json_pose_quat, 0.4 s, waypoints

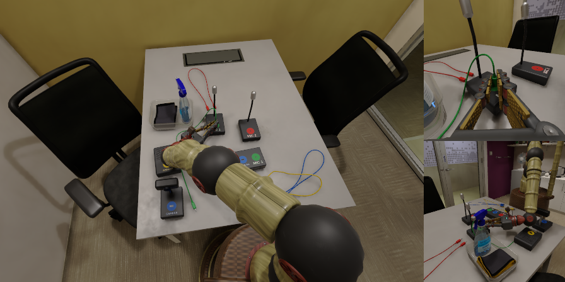R 631 221 62, 78 -59 -20, -61 -79 0, 12. Base. Head 3 58. Camera 47 200 854, 52 3 -85, 5 -100 0
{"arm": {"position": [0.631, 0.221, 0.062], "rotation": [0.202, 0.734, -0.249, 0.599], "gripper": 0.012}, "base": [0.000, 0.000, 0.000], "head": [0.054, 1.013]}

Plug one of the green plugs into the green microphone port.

{"arm": {"position": [0.630, 0.222, 0.066], "rotation": [0.201, 0.732, -0.250, 0.602], "gripper": 0.034}, "head": [0.051, 1.013]}
